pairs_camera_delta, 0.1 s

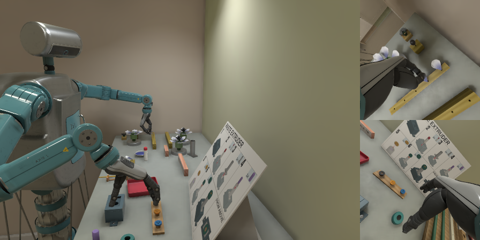R -128 225 641, -1 97 22, 99 -3 17, 96, tips 15 -12 123, 21 106 124, 4 106 125. L -192 77 1572, 56 78 27, 81 -58 0, 0, tips 22 -59 117, 20 -69 126, 5 -35 77. Base. Camera 1356, 1 -97 -22

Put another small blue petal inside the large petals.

L: position x=+0 y=-6 z=-1 thumb thumb_x=+0 thumb_y=-4 thumb_z=-2 index index_x=+0 index_y=+4 index_z=-1 middle middle_x=+0 middle_y=+1 middle_z=+0
